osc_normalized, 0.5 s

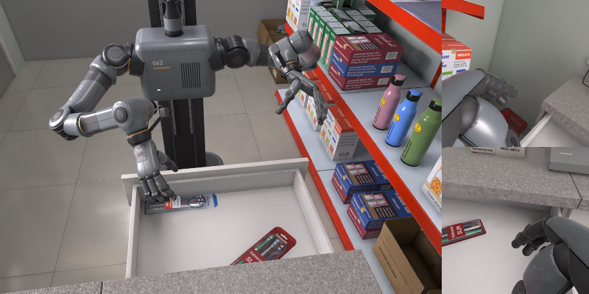R 612 -41 164, 1 50 -86, 98 -18 -9, 85, tips 17 -4 124, 28 97 125, 6 97 124, -17 97 121. L 518 335 295, 72 -39 -57, -53 -85 -9, 96, tips 17 11 122, 29 -105 124, 6 -105 125, -18 -105 121. Camera 1273 8 863, -75 10 -66, 13 99 0

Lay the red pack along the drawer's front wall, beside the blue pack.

[0.101, -0.077, 0.209, 0.270, -0.184, -0.196, -0.77, 0.000, 0.000, 0.000, 0.000, 0.000, 0.000, 0.000, 0.000, 0.000, 0.000, 0.000, 0.000, 0.358, -0.184, -0.288, 0.170, 0.202, -0.089, -1.00, 0.000, 0.000, 0.000, 0.000, 0.000, 0.000, 0.000, 0.000, 0.000, 0.000, 0.000, 0.000]
